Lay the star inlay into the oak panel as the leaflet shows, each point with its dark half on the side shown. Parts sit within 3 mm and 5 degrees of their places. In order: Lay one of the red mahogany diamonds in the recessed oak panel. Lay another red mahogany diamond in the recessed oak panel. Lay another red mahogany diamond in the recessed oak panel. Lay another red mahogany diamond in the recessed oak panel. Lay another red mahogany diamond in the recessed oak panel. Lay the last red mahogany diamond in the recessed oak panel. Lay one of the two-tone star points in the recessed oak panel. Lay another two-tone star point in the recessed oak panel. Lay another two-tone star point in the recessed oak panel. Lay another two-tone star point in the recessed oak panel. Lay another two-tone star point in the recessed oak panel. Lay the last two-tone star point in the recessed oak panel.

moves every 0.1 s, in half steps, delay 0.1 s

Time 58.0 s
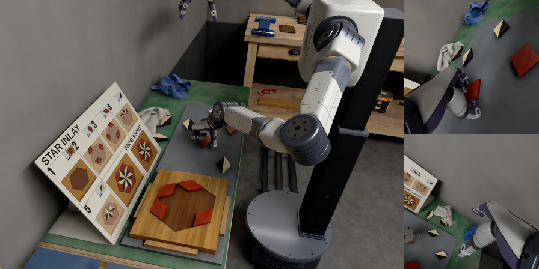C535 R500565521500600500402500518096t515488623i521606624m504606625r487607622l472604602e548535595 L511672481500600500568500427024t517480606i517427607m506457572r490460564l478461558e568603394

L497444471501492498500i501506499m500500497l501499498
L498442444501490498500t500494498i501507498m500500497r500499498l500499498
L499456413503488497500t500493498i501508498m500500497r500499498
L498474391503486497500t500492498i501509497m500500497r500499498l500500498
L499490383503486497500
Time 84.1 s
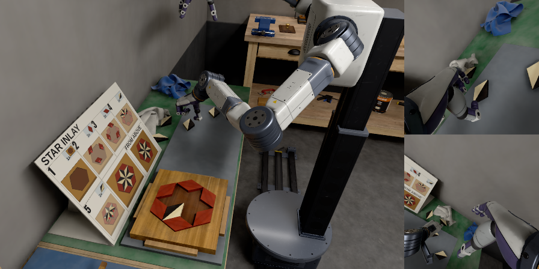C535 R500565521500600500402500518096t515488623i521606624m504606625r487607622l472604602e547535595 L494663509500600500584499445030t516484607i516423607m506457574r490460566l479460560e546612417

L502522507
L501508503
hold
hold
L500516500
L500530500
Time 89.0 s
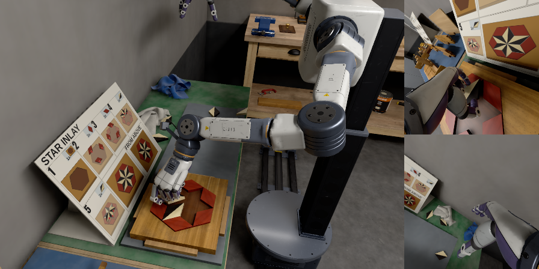C535 R500565521500600500402500518096t515488623i521606624m504606625r487607622l472604602e547535595 L485663400508600503564492576024t517480607i517428608m507455563r490457557l478458551e572589387

L499518502497502497500
L499520502e492506506
L497512501
L495506502
L493504502501500503500
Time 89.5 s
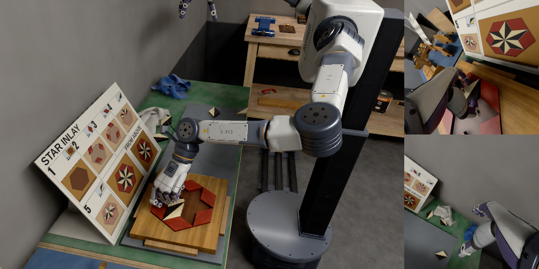C535 R500565521500600500402500518096t515488623i521606624m504606625r487607622l472604602e547535595 L485666401509600502565492576024t517480607i517428608m507455563r490457557l478458551e571591388

L494504500502500507500
L498504499502500513500
L501504498502500518500
L501504498504500518500
L501502498504500512500
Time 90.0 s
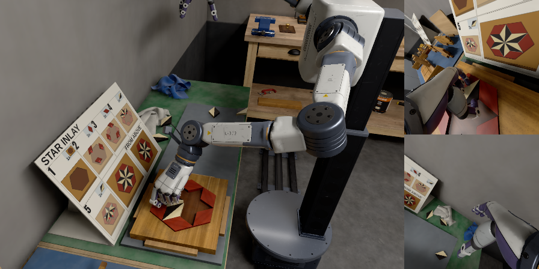C535 R500565521500600500402500518096t515488623i521606624m504606625r487607622l472604602e547535595 L484667401498600504565498576024t517481607i517428608m507455563r490457557l478458551e573589386

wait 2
Lt500491497i501508497r500500499
Lt500497499i500503499
Lt500501500i500499500r500500501
Lt499503500i500497500r500500501
Lt498505501i500495500
Lt499504500i499495500m500500501
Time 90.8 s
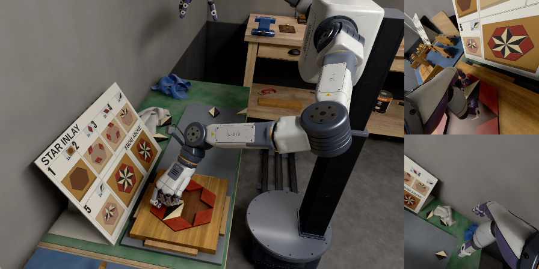C535 R500565521500600500402500518096t515488623i521606624m504606625r487607622l472604602e547535595 L484667401496600505565499576026t517482607i517427608m507455563r490457557l478458551e574589386

Lt500501500m500501505r500501502l500501501
Lm500501507l501503503
L499498502l501503503
L499486502500502500500m500500505r500500502l501502503
L502472507500506500500t500499499m500500504l500500505
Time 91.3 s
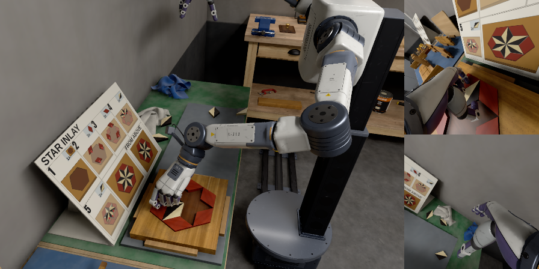C535 R500565521500600500402500518096t515488623i521606624m504606625r487607622l472604602e547535595 L484667401496600505565499576030t516485608i516422608m507456569r490458559l479461554e574589386

L509464529498516499500r500503504l500499504
L516464558498526499500m500500502r500502504l500500503
L524474589498532499500
L528486607500532500500r500500502l500500501
L531496617501532498500
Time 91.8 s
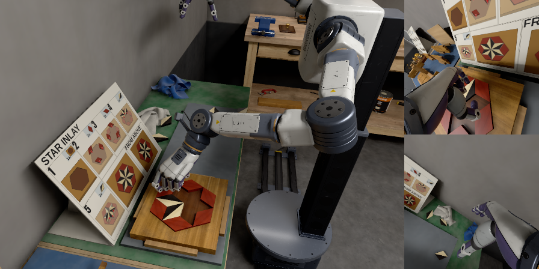C535 R500565521500600500402500518096t515488623i521606624m504606625r487607622l472604602e547535595 L487659411497600504577500564029t516484607i516422608m507457574r490461564l479461559e575585384

L532500619499532497500r500499501
L533502618498532499500r500499501
L533502618500532500500e476534521
L531502617500532500500
L530500619500532500500
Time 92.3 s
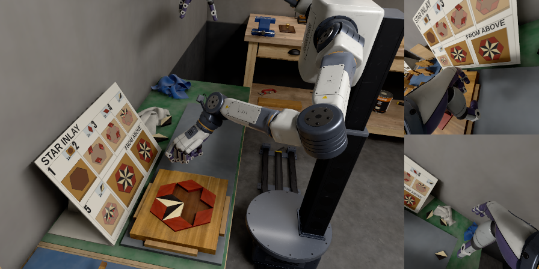C535 R500565521500600500402500518096t515488623i521606624m504606625r487607622l472604602e547535595 L495659441499600504591499541029t516484607i516422608m507457574r490460566l479461560e572592387

L532500619499532497500
L530500619498532499500
L530500619498532499500
L533502618500532500500e462550554
L533500618500532500500e458546559
